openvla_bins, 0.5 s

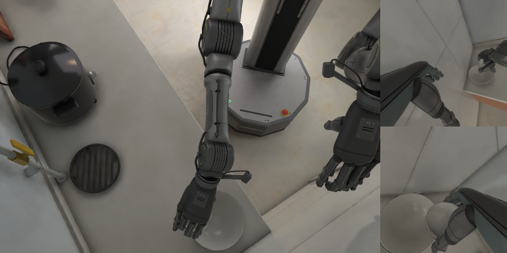R 27 258 940, -8 36 93, -33 87 -37, 106, tips 12 -4 149, 27 124 148, 4 117 152, -17 109 148, -34 124 122. L 308 61 704, 0 33 95, 22 -92 32, 114, tips 18 13 147, 25 -124 148, 5 -124 149, -15 -125 145, -33 -123 122. Camera 1918, 0 -33 -94

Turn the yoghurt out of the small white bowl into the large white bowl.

132 136 127 136 58 119 204 128 128 128 128 128 128 128 128 128 128 128 128 128 128 128 128 128 128 128 128 128 255 128 128 128 128 128 128 128 128 128 128 128 128 128 128 128
